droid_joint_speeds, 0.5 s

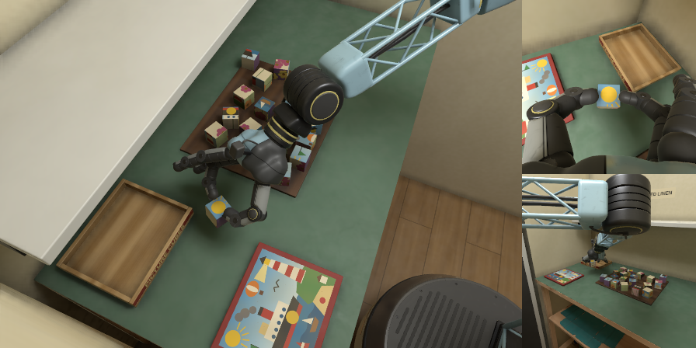R joints 47 89 69 109 -80 21 69, 731 227 99, 25 72 -64, 95 -31 2, 32, tips 0 -29 158, 30 111 168, 0 26 160, -30 111 168. Torso joints 609. Camera 482 459 738, 29 -45 -84, -83 -56 1

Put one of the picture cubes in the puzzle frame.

[-0.11, 0.17, 0.15, -0.01, -1.12, 0.23, 1.24, 0.89, 0.000, 0.000, 0.000, 0.000, 0.000, 0.000, 0.000, 0.000, 0.000, 0.000, 0.000, 0.000, -0.001]
